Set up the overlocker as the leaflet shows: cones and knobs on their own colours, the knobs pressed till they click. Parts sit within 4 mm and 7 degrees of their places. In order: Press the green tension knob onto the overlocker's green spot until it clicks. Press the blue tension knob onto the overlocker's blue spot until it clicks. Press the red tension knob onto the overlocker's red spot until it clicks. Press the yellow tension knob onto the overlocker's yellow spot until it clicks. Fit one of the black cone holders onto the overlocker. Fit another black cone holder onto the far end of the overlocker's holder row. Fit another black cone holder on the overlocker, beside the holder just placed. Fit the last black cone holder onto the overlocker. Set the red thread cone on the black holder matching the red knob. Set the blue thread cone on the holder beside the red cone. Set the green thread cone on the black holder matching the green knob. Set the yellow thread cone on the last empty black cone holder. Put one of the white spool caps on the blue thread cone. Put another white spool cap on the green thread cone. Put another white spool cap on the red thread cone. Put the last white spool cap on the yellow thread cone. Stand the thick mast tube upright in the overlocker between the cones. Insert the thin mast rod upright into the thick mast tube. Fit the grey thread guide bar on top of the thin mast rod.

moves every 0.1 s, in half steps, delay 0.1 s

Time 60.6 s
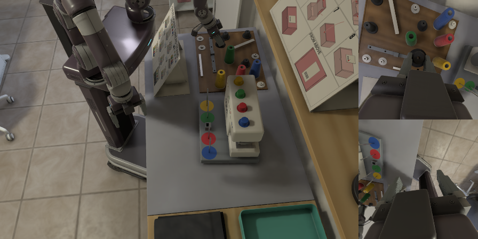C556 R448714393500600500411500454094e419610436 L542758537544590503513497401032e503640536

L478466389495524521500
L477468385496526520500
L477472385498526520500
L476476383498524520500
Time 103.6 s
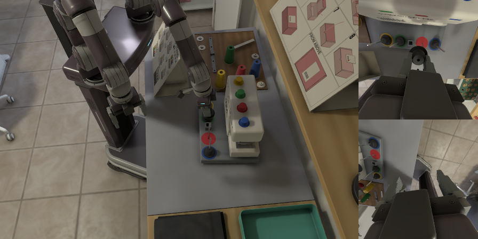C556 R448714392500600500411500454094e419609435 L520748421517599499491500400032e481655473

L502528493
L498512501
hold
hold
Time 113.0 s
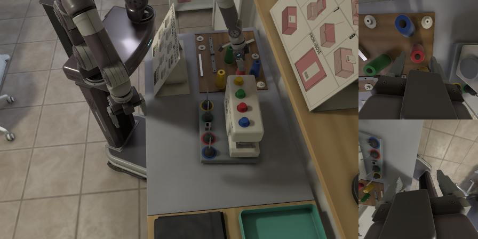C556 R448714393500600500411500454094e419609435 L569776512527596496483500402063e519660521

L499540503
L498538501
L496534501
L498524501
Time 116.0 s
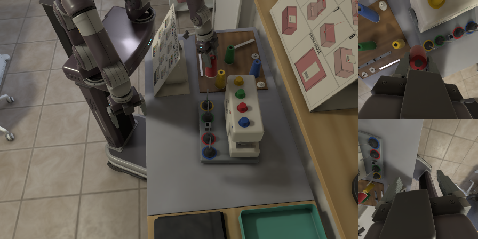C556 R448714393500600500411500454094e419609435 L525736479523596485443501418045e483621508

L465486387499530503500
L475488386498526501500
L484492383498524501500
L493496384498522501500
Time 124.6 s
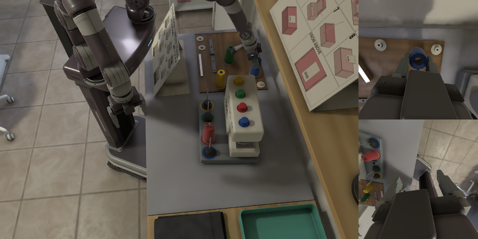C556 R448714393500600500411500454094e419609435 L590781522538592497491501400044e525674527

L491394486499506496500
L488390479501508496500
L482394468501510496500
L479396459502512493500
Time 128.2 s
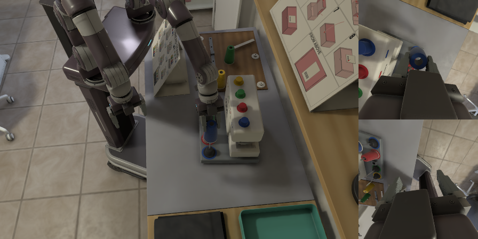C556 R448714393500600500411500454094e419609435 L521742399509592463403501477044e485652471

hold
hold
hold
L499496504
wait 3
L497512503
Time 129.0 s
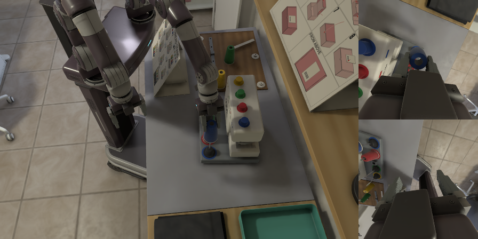C556 R448714393500600500411500454094e419609435 L521742399509592463403500477044e485652471

L498530505
L499548504
L501556502
L499568503
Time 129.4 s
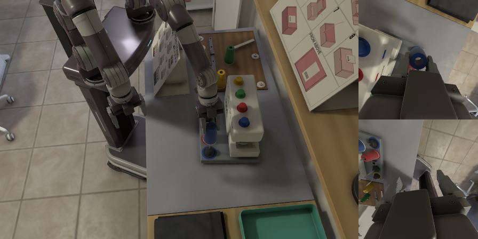C556 R448714393500600500411500454094e419609435 L521749399509592463403500477044e487658470

L497574503
L498576505
L499572503
L499562503
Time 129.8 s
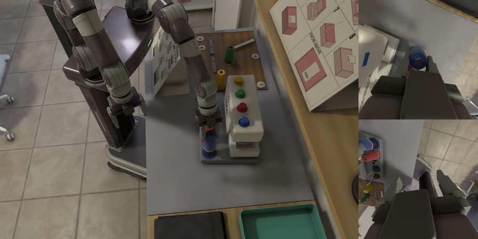C556 R448714393500600500411500454094e419609435 L521765399509593463403500477044e488670467

L499552503
L499536503
L499524503
L501510502
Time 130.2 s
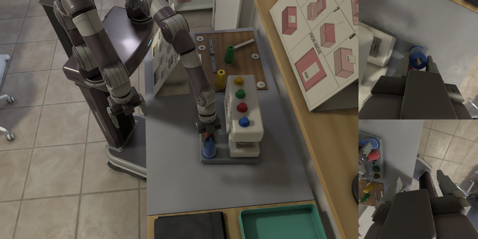C556 R448714393500600500411500454094e419609435 L521775399509592463403500477044e488677466

hold
hold
hold
L499498503500500500518
hold
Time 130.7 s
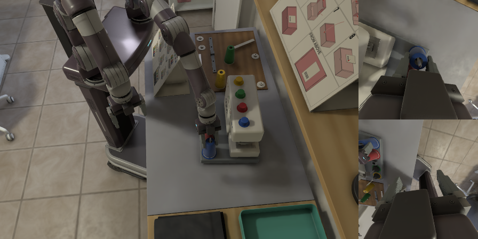C556 R448714393500600500411500454094e419609435 L521776399509592463403501477044e488678466

hold
L499498503
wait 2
Re502502499 Le498508505
Le496512508
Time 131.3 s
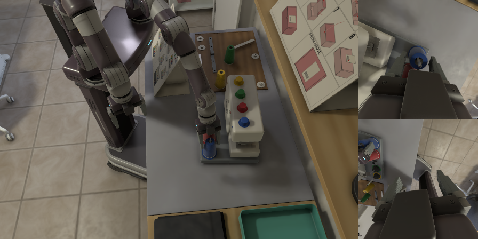C556 R448714393500600500411500454094e419609435 L521776399509592463403500477062e488679466

Re499500498 L499488504e493504511
Re503500497 L498466507500498500500e495476510
Re503500497 L497444522500496500500e496444514
L495436553503494501500
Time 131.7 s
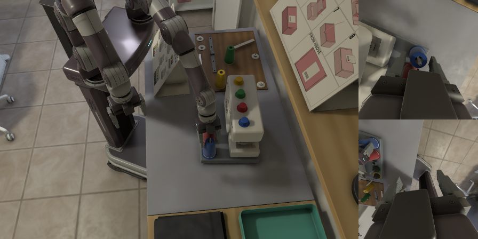C556 R448714393500600500411500454094e419609436 L521772400510592463403501476062e487674469

L497436582503490501500
L497446601505486502500
L500460610506482504500
L502468616506480504500
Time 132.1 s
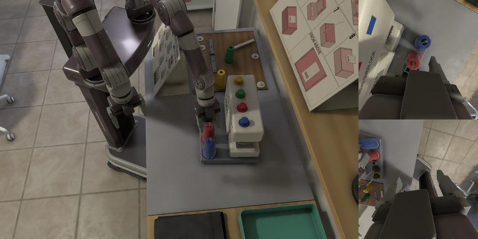C556 R448714393500600500411500454094e419610436 L521760416512593465405500468062e487656478

L505474617506478504500
L507478618508476504500
L509484618508474506500
L512486621508470506500
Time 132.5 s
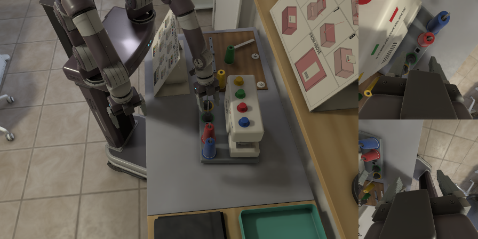C556 R448714393500600500411500454094e419610435 L522756437514594470410499456062e487647487

L514488620508468506500
L516490619508466506500
L517494621508466506500
L521496620508464506500
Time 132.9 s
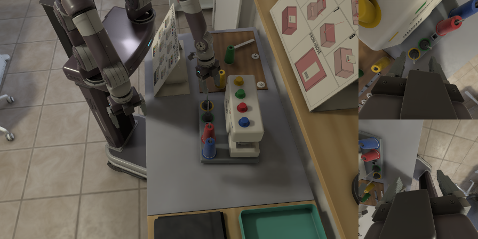C556 R448714393500600500411500454094e419610435 L526753461516596477422498437062e488639498

L524498617508462504500
L525500614508460504500
L524502612508460504500
L526504610508460504500
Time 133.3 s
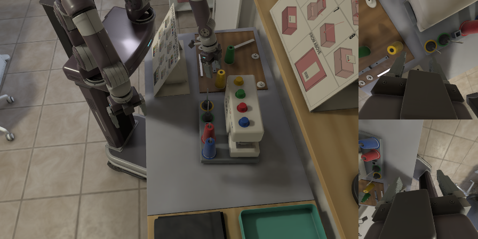C556 R448714393500600500411500454094e419610435 L531753484518597486442499419062e492635508

L529506607508460504500
L531508608506460504500
L536510608502460506500
L540512609501460504500
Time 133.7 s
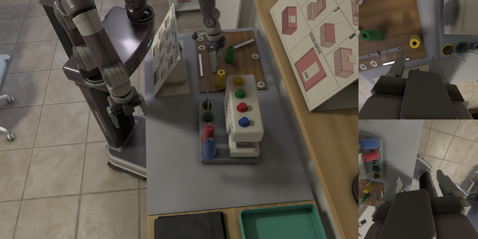C556 R448714393500600500411500454094e419610435 L537754505517598495467501406062e498634518

L543516610501462504500
L544520608501464504500
L548526606501468502500
L549534599502472499500
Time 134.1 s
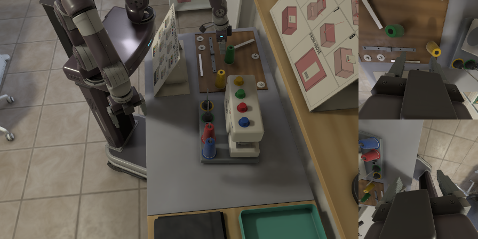C556 R448714393500600500411500454094e419610435 L546757527515599498493500400062e505639530

L549542591502474499500
L543552576502480499500
L532556555502486499500
L519550529
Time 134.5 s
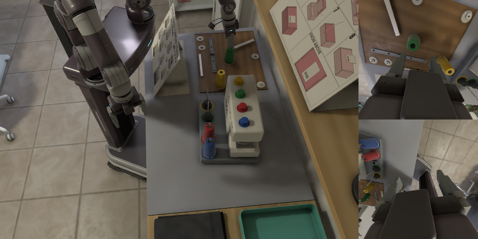C556 R448714393500600500411500454094e419610435 L555766546514599501511500401062e512649541

L506534513
L499516503
L498502501
hold
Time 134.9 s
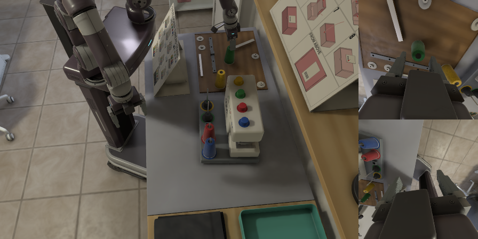C556 R448714393500600500411500454094e419610436 L558774550514599502514500401062e516656544

hold
hold
hold
L497500499
L497500497
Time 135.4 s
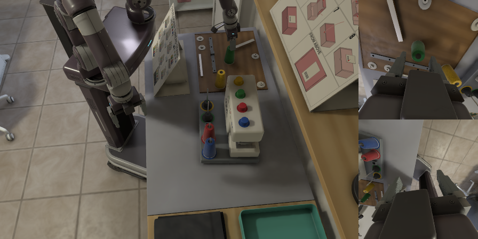C556 R448714393500600500411500454094e419610435 L558774550514599502513500401062e516656544

hold
hold
hold
L498512501499498498500
L498528501
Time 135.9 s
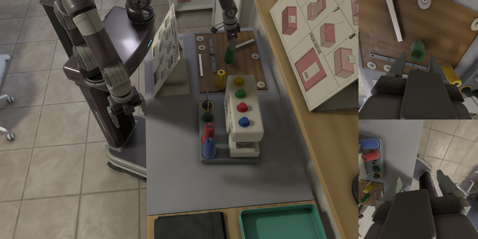C556 R448714393500600500411500454094e419610435 L558774549514599502513500401062e516657543

L496538501
L498540501
L498536501
L498530501
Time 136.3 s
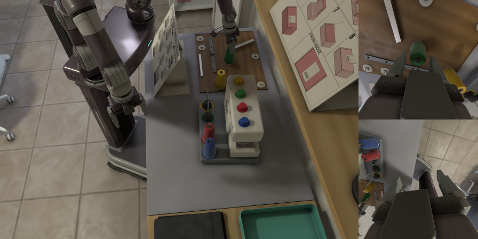C556 R448714393500600500411500454094e419610436 L558782550515599502514500401062e518663544

L498516501
hold
hold
hold
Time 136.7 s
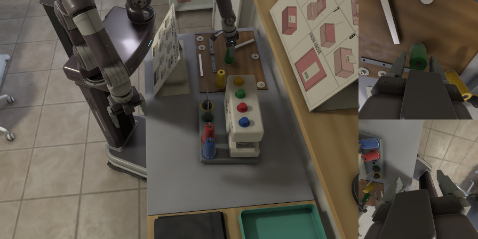C556 R448714393500600500411500454094e419610436 L558786550515599502514500401062e519667544

L497498499500500500478
hold
hold
hold
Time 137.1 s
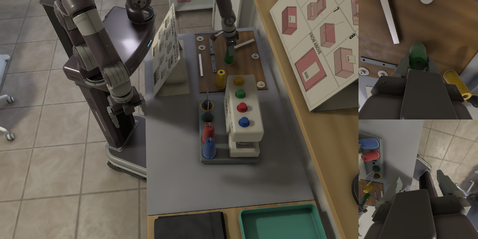C556 R448714393500600500411500454094e419610435 L558786549515599502514500401045e519667544

L497484499
L497458497500500500495
L492432484500504500500
L484416461500510500500
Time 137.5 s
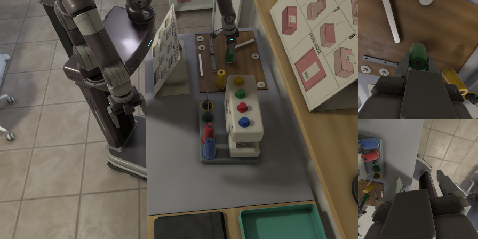C556 R448714393500600500411500454094e419610436 L558779548515599502513500401045e517660543

L476414438500516500500
L472420419500522500500
L468428409501526502500
L466434404499528503500
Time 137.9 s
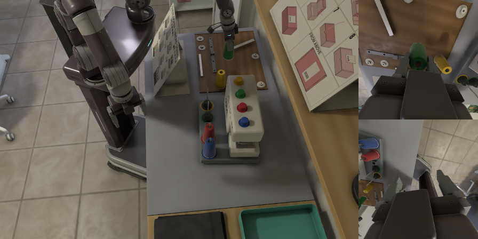C556 R448714393500600500411500454094e419610435 L552762533516599501499501400045e510645533

L464440402498528501500
L463448401498528501500
L463450399498530501500
L461452395498532501500
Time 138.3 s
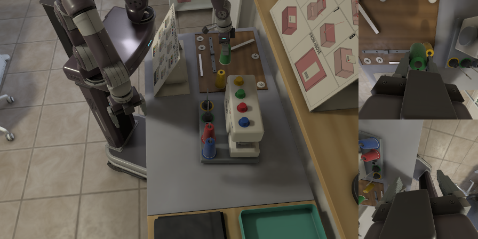C556 R448714393500600500411500454094e419610435 L546753515515599498482501402045e503637524

L461456393498534501500
L461460393498534501500
L461462393498534501500
L461466393498534501500
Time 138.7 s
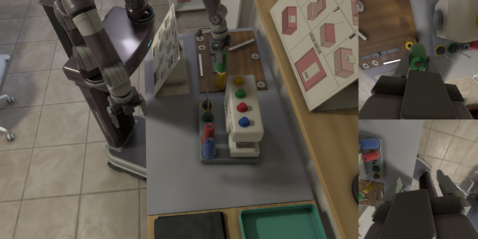C556 R448714393500600500411500454094e419610436 L538744493514599494459501409045e495630514

L462468390498534501500
L462472390498532501500
L460476391498532501500
L459480389498532501500
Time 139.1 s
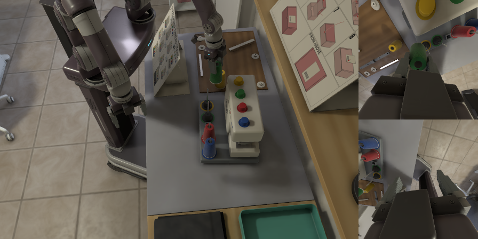C556 R448714393500600500411500454094e419610436 L529737467512599491437501422045e487628502

L461492393500528500500
L464506402500524500500
L472518427498520501500
L484528461
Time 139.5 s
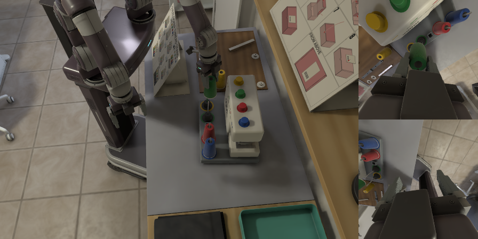C556 R448714393500600500411500454094e419610436 L523737449511599490426501433045e484631493

L494526487
L497514499
L499502503
hold
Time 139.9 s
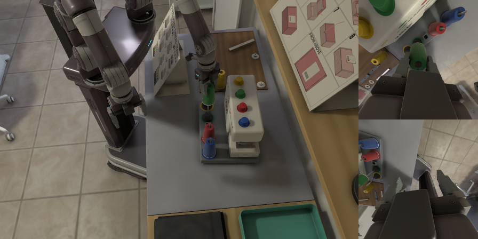C556 R448714393500600500411500454094e419610436 L522742446510599488424500435045e485635489

hold
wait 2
L499498504
hold
hold
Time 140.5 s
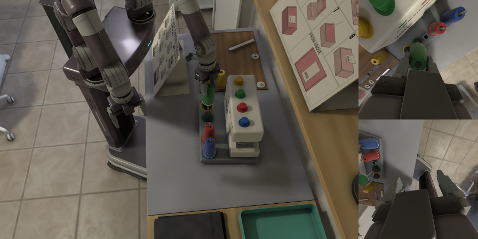C556 R448714393500600500411500454094e419610435 L522742446510599489424500435045e485635489

hold
L499512503
L499530504
L501546504
